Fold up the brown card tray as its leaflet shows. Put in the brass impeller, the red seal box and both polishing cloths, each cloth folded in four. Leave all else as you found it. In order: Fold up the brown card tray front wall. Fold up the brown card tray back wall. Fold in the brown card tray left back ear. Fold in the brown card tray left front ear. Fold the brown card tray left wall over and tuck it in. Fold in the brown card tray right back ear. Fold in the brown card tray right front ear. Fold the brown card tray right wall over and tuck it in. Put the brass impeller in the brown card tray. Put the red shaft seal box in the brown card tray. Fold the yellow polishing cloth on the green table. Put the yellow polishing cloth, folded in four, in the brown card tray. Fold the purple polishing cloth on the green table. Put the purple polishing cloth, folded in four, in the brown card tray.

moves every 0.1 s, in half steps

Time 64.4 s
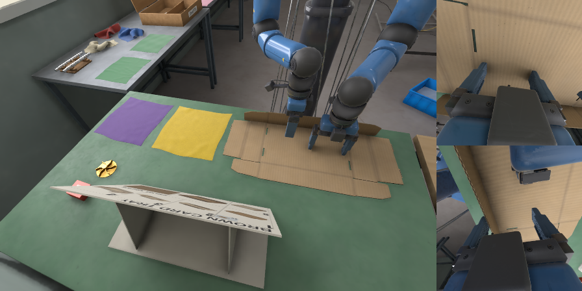C550 R551632378500600501474501404094e537582456 L580644359500600499405500531094e634582418

R488510465
R488512467
R488512472
R490512475
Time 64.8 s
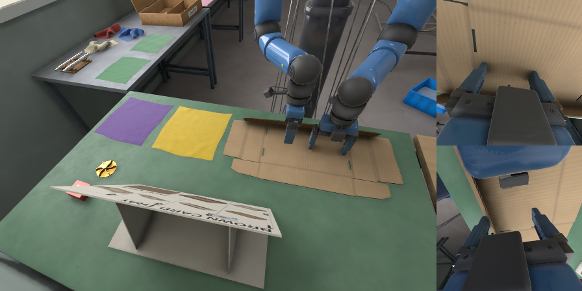C550 R550633373500600501473501404094e537582451 L580644359500600499405500531094e634582418

R491510480
R494508485
hold
R499500498
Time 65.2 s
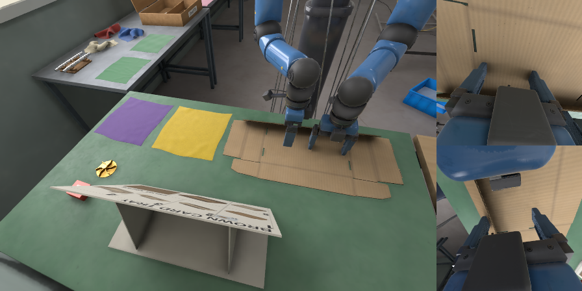C550 R549634371500600501473501404094e538581449 L580644359500600499405500531094e634582418

R502494506
R505492514
R507490522
R510492525
